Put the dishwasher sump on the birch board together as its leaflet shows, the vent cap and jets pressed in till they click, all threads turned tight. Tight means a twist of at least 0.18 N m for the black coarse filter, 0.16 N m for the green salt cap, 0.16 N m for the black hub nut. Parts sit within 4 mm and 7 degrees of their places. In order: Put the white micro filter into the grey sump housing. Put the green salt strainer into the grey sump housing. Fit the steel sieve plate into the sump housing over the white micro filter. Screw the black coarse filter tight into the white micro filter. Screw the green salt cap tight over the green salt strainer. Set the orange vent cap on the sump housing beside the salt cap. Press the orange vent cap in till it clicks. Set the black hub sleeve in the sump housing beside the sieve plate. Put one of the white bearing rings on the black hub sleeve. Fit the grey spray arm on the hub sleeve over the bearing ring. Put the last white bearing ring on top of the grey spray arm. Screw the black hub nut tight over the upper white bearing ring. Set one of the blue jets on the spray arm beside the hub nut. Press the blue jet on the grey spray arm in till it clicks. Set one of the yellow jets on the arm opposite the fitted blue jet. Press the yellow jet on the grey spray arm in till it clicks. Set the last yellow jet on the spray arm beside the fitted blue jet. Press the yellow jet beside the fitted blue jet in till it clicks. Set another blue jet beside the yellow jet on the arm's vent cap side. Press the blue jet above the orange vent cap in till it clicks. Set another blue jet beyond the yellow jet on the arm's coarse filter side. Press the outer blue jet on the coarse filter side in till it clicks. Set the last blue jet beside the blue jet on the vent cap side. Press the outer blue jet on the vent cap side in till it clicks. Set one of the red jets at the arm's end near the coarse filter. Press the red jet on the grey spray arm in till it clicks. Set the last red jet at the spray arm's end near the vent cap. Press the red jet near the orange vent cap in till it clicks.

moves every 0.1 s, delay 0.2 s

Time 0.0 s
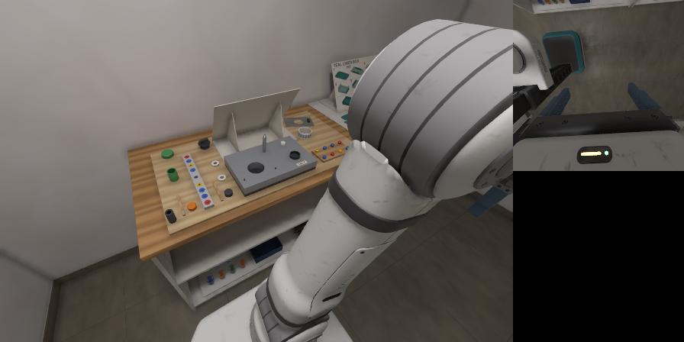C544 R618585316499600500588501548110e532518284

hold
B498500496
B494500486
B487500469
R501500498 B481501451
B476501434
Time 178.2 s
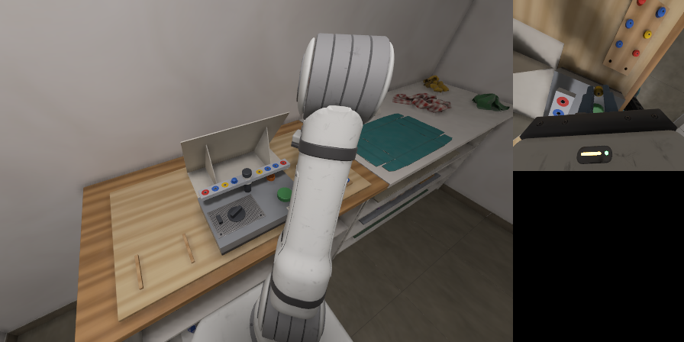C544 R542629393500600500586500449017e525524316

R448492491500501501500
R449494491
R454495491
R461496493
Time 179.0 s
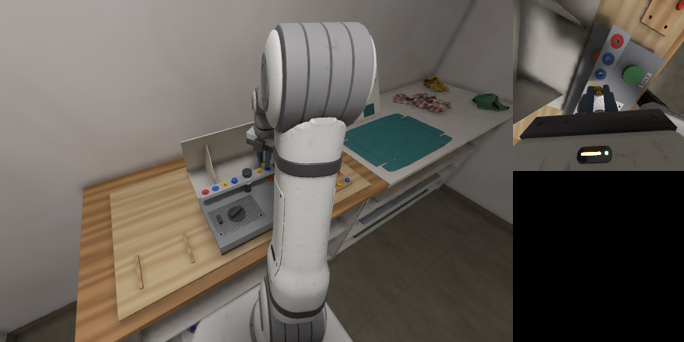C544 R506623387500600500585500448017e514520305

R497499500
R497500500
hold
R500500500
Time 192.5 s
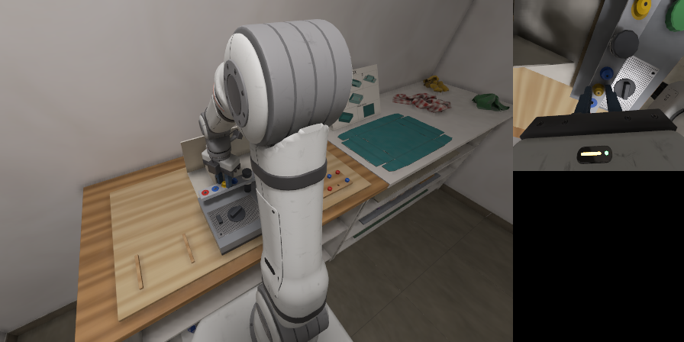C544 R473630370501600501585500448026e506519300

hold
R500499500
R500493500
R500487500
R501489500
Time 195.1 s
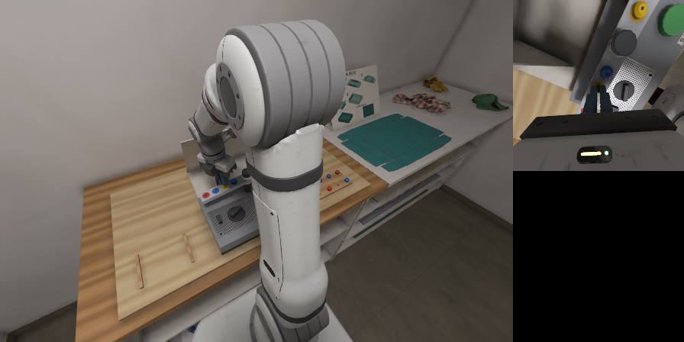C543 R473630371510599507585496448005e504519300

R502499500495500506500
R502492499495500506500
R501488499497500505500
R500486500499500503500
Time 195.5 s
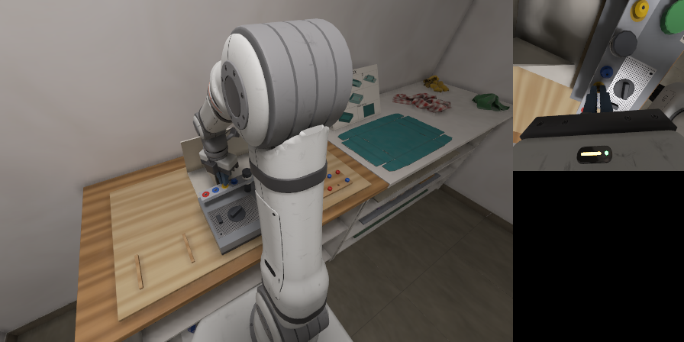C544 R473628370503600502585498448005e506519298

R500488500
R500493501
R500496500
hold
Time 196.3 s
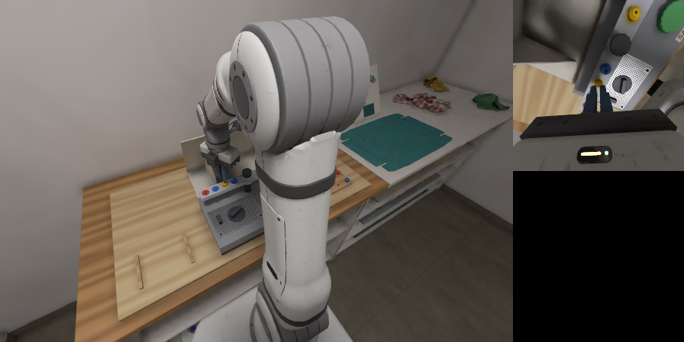C544 R473623370500600501585500448005e507518296

R541490513
R550494512
R555500509
R557505507
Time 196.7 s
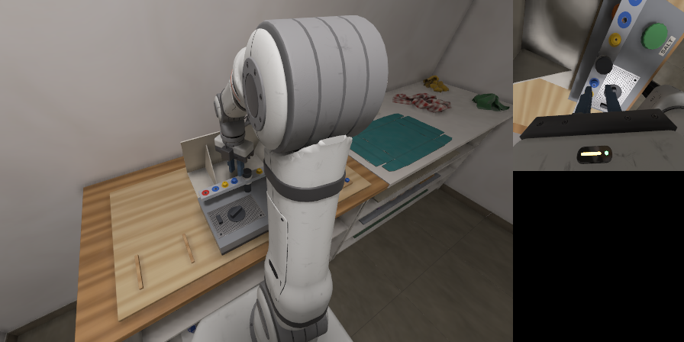C544 R486620374500600501585500448028e510518295

R556510507
R555514508
R554518509
R553522510
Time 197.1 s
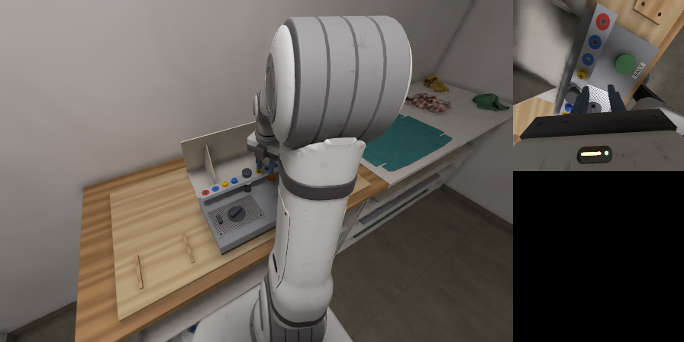C544 R513623378499600501585501448034e515518297

R550526512
R548528514
R547528516
R547528518
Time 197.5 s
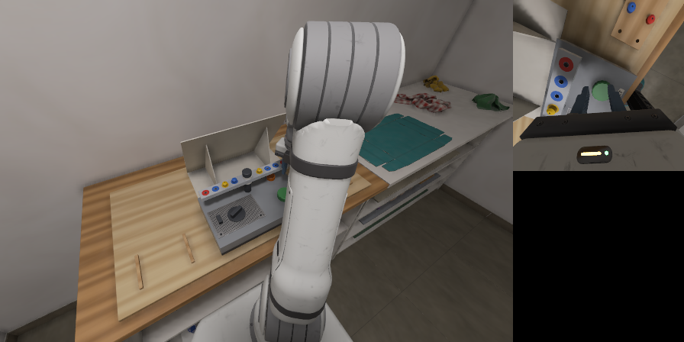C544 R534633383499600501585501448034e521521308

R546526522500500499500
R545524526
R541521527
R536518526
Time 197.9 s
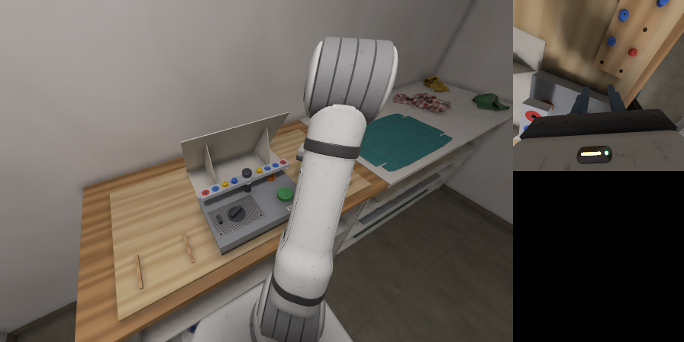C544 R552643390499600500585501448034e528526319

R526513520
R517508513
R509504507
R505502504500500500500
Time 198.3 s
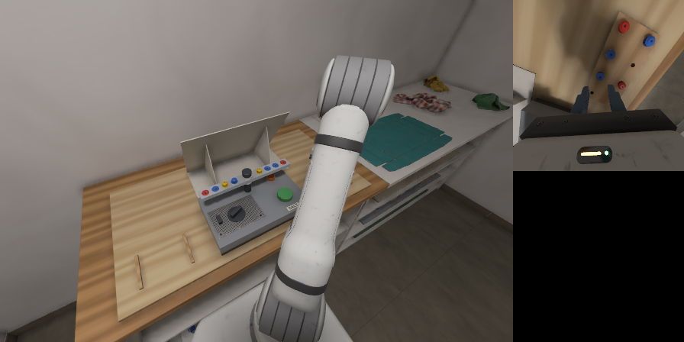C544 R566650400499600500585501448034e538535332

R503501503
hold
hold
R500500500
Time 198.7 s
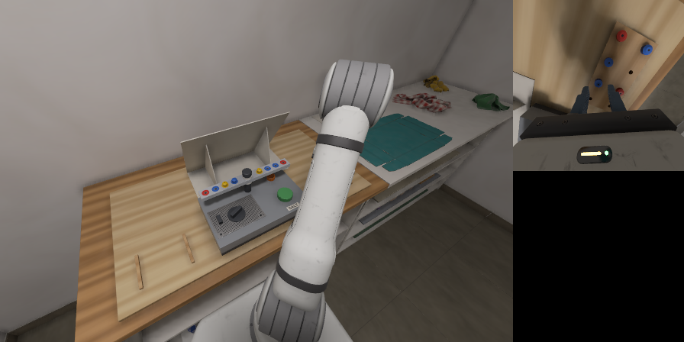C544 R568651402499600500585501448034e539536333

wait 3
R500509501
R501519501
R501521501
R500517501500500499474
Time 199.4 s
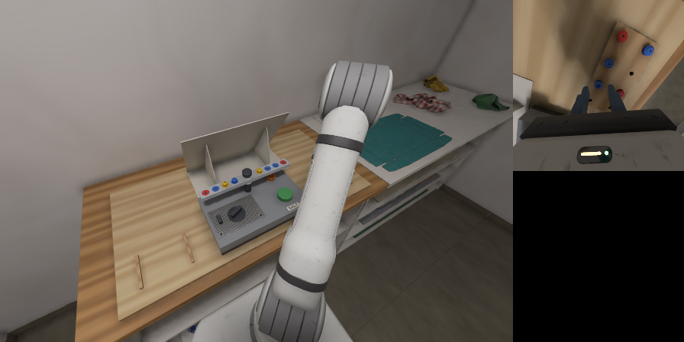C544 R568655402499600500585501448034e540538335

R499510500
R500504500
hold
hold
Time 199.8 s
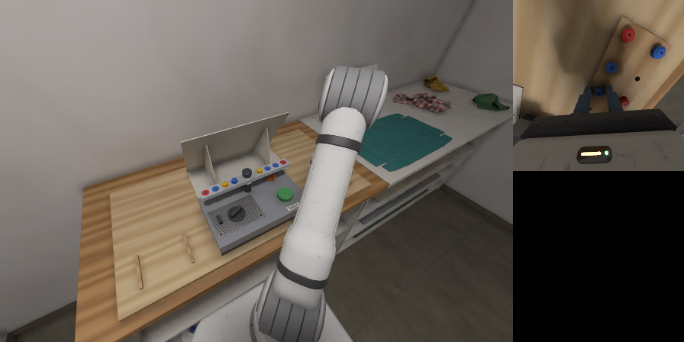C544 R568660402500600500585500448023e541540337

hold
hold
hold
R499486500
R498471500
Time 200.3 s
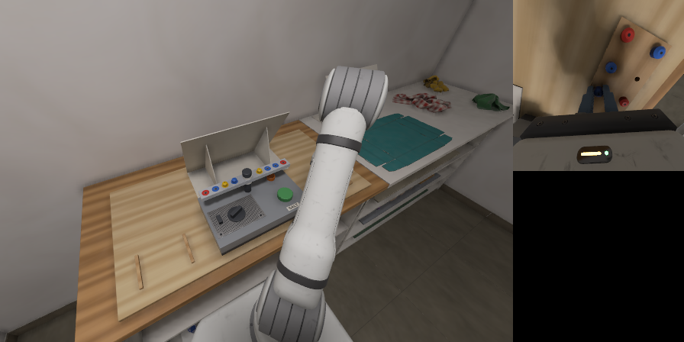C544 R568660402500600500585500448017e541540337

R494457498
R489451497
R479452496
R469457494
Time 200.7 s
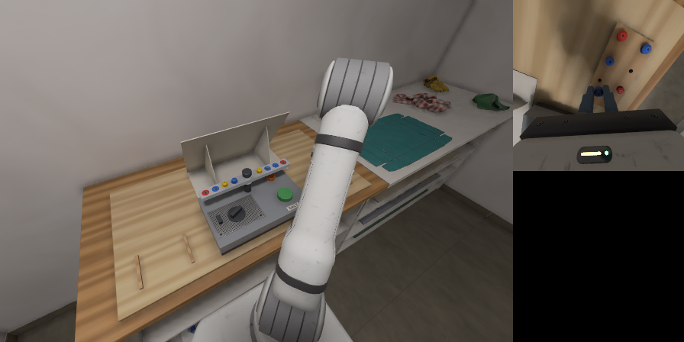C544 R565643401500600500585500448017e536533329

R460466491
R454474490
R450483490500500501500
R448489490
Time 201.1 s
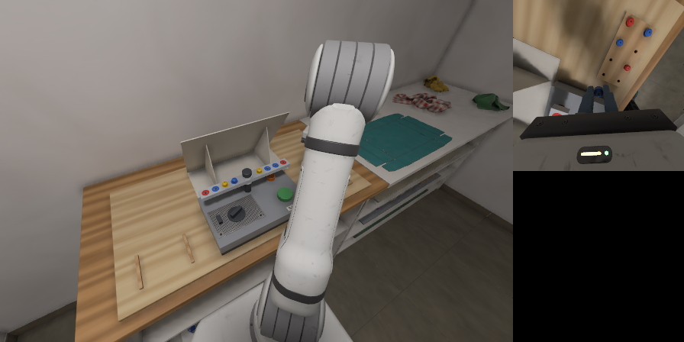C544 R552629399501600500585499448017e529527321

R447493489
R447494489
R452494490
R458495491
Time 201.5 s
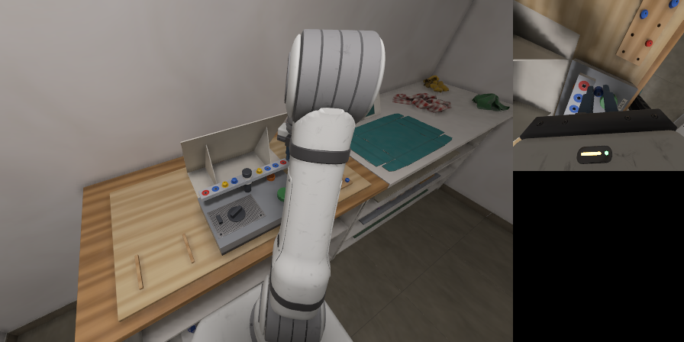C544 R526624394501600500585500448017e519522312

R470497494
R481498497
R490498498
R494499499500500501500
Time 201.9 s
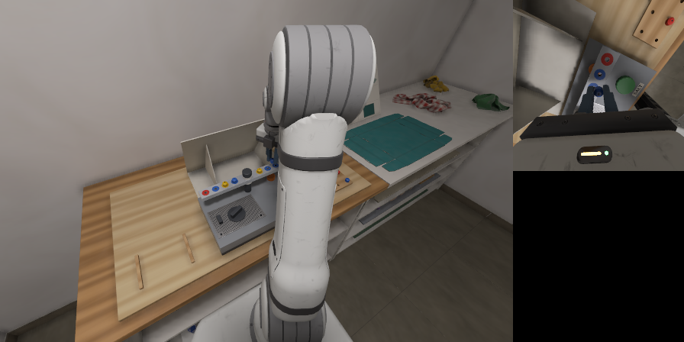C544 R514623391501600500585500448017e516521309

R497500499
R498500500
hold
hold
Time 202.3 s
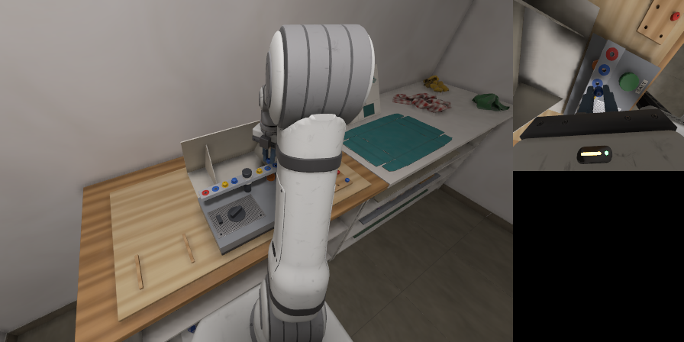C544 R511622390500600500585500448017e515521308

hold
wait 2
R499507500
R499514500
R499515501500500499500
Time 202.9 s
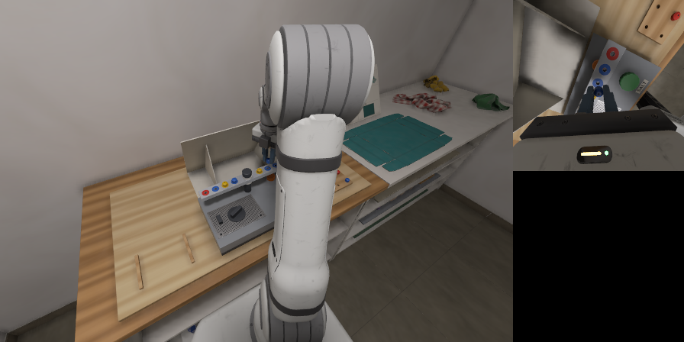C544 R511622391500600500585500448017e515521308

R499513500
R499511500
R500509500
hold
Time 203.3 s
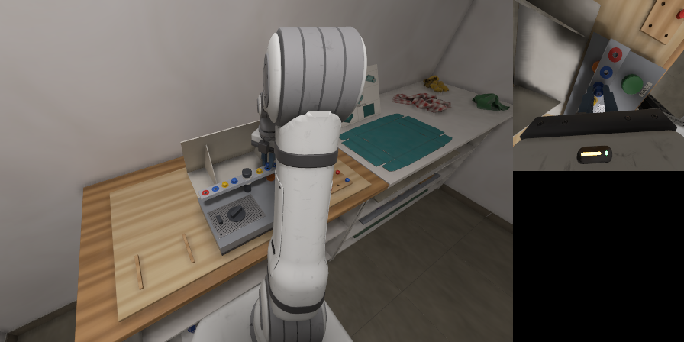C544 R510628391501600500585500448017e514522311

R500501500500499500510
R500500500500499500506
R500500500500500500500
hold
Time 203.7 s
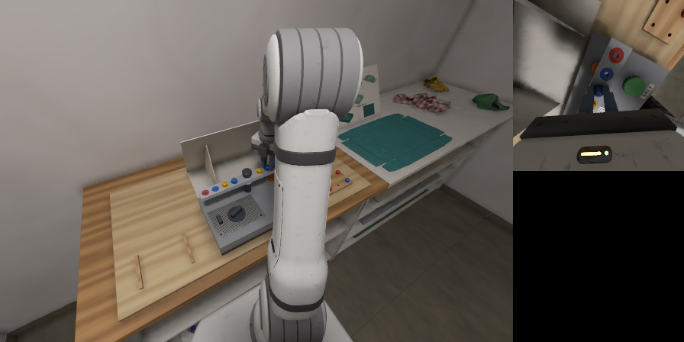C544 R510630391501600500586500449024e514522312

R500498499
R500492500
R500487500
R500489500
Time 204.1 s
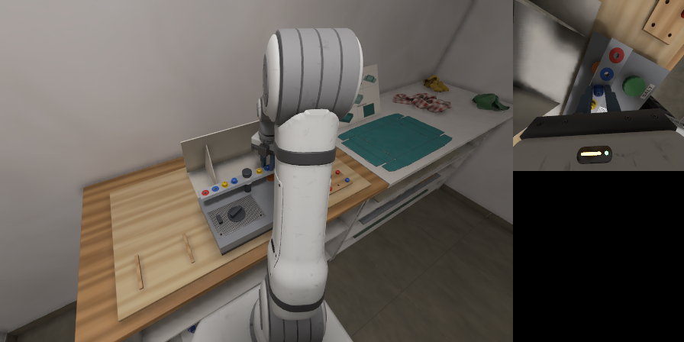C544 R510630391501600500586500448023e514522311

hold
hold
R500500500500500500485
hold
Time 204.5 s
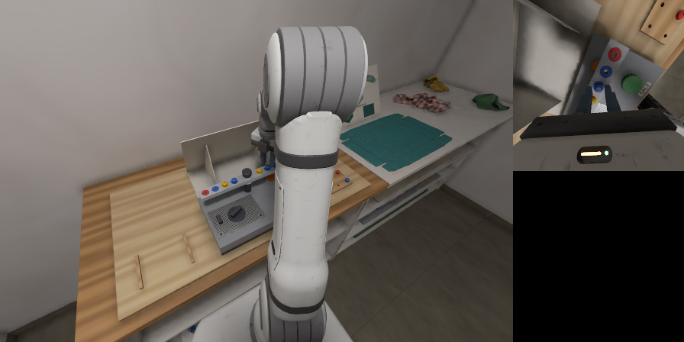C544 R510626391501600500586500448023e514522310

hold
hold
hold
hold
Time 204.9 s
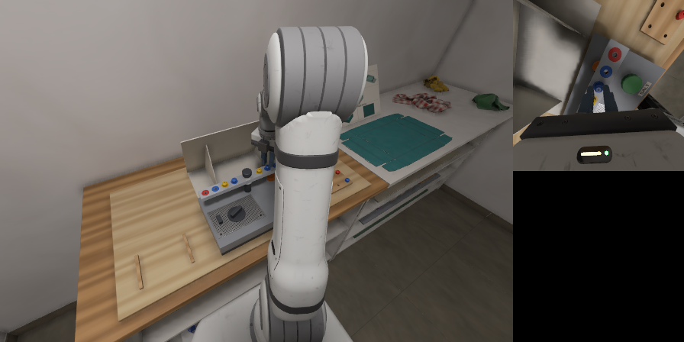C544 R510626391501600500586500448008e514522310

hold
R501503500499500502500
R501507500498500504500
R501510501498500504500
R500511500498500504500
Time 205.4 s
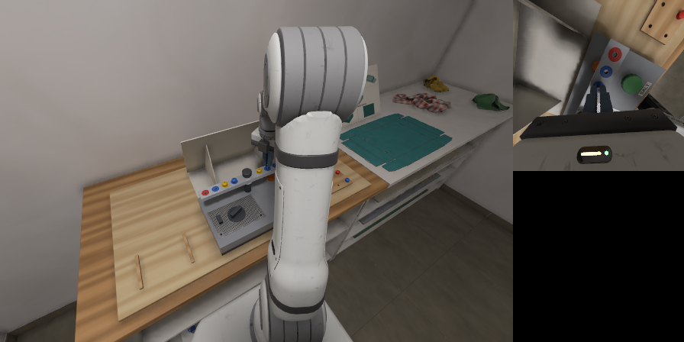C544 R510627391500600500586500448005e514522311

R500514499498500504500
R500520500497500504500
R499520499
R499518499
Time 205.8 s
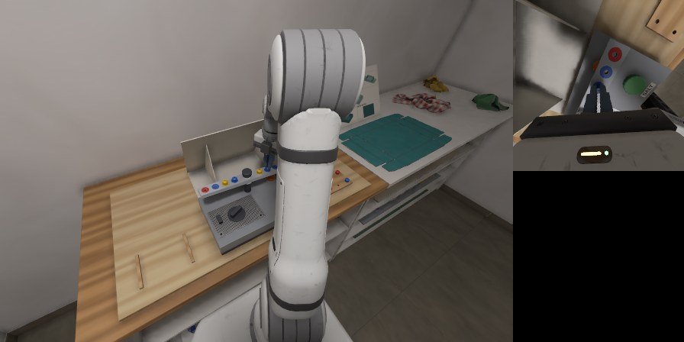C543 R510630392492600497585505448005e516523315

hold
R499516499499500499500
R499508499501500496500
R499498499502500493500
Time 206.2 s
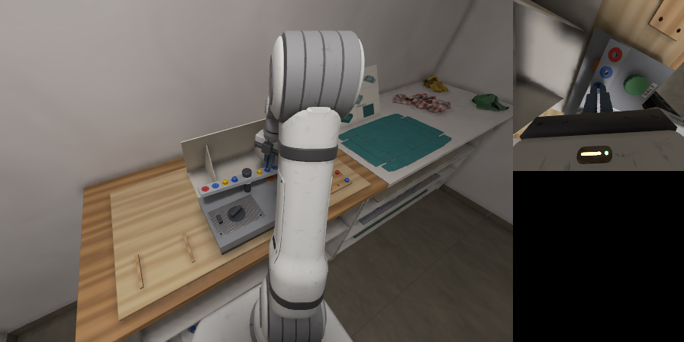C543 R510630392491600497585506448005e516523315

R499492499503500493500
R499488500503500495500
R500486500
R500488500
